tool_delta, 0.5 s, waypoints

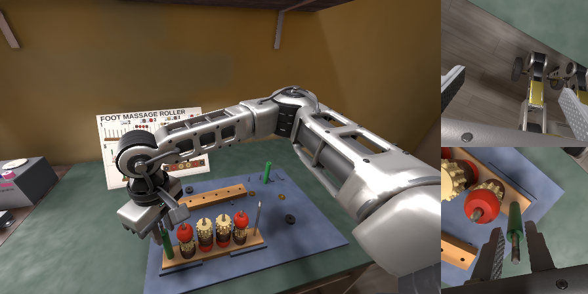R -127 345 212, 0 100 0, -44 0 -90, 25. L -366 201 -6, 0 100 0, 88 0 48, 110. Base. Camera 1217, 0 51 86, 100 0 0

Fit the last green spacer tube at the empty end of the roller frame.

R520448439 L500500500 B500500500
